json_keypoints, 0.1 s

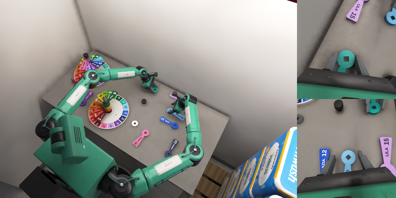R 722 -140 55, -11 53 -84, 98 22 1, 64. L 814 62 16, 15 -52 -84, -96 -28 0, 48. Base. Camera 14 -452 1371, 43 31 -84, 58 -81 -1
{"right": {"points": [735.8, -203.5, 155.5, 681.3, -148.8, 54.5, 763.5, -130.5, 55.1]}, "left": {"points": [796.0, 124.6, 116.7, 781.6, 52.7, 15.7, 847.0, 72.0, 15.7]}, "base": [0.0, 0.0, 0.000]}

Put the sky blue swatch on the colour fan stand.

{"right": {"points": [735.8, -203.2, 155.6, 681.2, -148.6, 54.5, 763.5, -130.3, 55.1]}, "left": {"points": [793.1, 126.4, 123.3, 781.7, 55.5, 22.3, 841.3, 73.0, 22.4]}}
